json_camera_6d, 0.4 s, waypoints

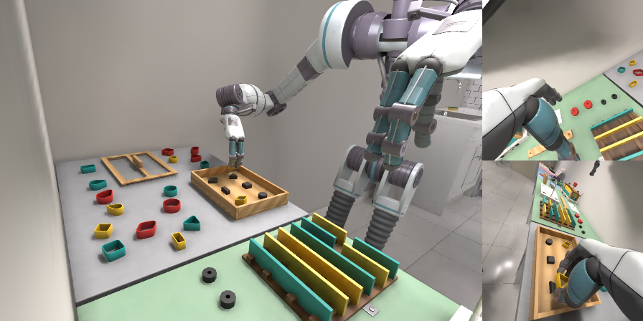R -27 3 978, -8 94 34, 11 34 -93, 30, tips 21 32 153, 34 82 154, 9 82 154. L 221 -24 357, -7 94 34, 77 -16 61, 119, tips 22 14 152, 30 -130 154, 6 -130 154. Base. Camera 416, 7 -94 -34
{"right": {"position": [-0.027, 0.003, 0.978], "rotation": [0.991, 0.036, 0.128, 0.108, 0.343, -0.933], "gripper": 0.030, "thumb": [0.021, 0.032, 0.153], "index": [0.034, 0.082, 0.154], "middle": [0.009, 0.082, 0.154]}, "left": {"position": [0.221, -0.024, 0.357], "rotation": [-0.628, -0.308, 0.715, 0.775, -0.161, 0.611], "gripper": 0.119, "thumb": [0.022, 0.014, 0.152], "index": [0.030, -0.130, 0.154], "middle": [0.006, -0.130, 0.154]}, "base": [0.000, 0.000, 0.000]}

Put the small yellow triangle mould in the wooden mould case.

{"right": {"position": [-0.027, 0.006, 0.980], "rotation": [0.991, 0.029, 0.129, 0.112, 0.342, -0.933], "gripper": 0.015, "thumb": [0.022, 0.040, 0.152], "index": [0.033, 0.078, 0.153], "middle": [0.009, 0.078, 0.153]}, "left": {"position": [0.221, -0.024, 0.357], "rotation": [-0.628, -0.308, 0.715, 0.775, -0.161, 0.611], "gripper": 0.119, "thumb": [0.022, 0.014, 0.152], "index": [0.030, -0.130, 0.154], "middle": [0.006, -0.130, 0.154]}, "base": [0.000, 0.000, 0.000]}
